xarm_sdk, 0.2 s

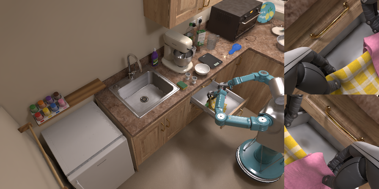R 665 -14 755, -2 7 -100, 100 10 -1, 4, tips 16 39 123, 22 58 125, 5 58 124. L 664 142 756, -2 -7 -100, -100 8 1, 2, tips 18 -42 123, 22 -58 125, 4 -60 124. Base. Camera 4 1466 2399, 54 -38 -75, -63 -78 -6
right.set_servo_cartesian([665.4, -13.8, 754.8, -179.4, -4.2, 95.5])
right.set_gripper_position(34)
right.move_thumb(16.4, 39.5, 123.3)
right.move_index(21.8, 58.5, 125.1)
right.move_middle(4.6, 58.1, 124.5)
left.set_servo_cartesian([664.0, 142.2, 756.3, 179.2, -4.3, -94.4])
left.set_gripper_position(19)
left.move_thumb(17.5, -41.7, 122.7)
left.move_index(22.0, -57.9, 125.1)
left.move_middle(3.6, -59.7, 124.1)
base.move(0.0, 0.0, 0.0)

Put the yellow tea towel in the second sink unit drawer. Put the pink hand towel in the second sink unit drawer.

right.set_servo_cartesian([680.3, -14.1, 750.8, -182.4, -4.1, 95.2])
right.set_gripper_position(0)
right.move_thumb(17.7, 58.0, 115.5)
right.move_index(20.2, 45.0, 119.8)
right.move_middle(4.7, 51.8, 121.6)
left.set_servo_cartesian([678.9, 141.9, 753.3, 182.2, -3.9, -94.6])
left.set_gripper_position(0)
left.move_thumb(17.5, -59.6, 114.7)
left.move_index(20.3, -44.0, 119.4)
left.move_middle(4.0, -54.8, 121.9)
base.move(0.1, 0.3, 0.0)
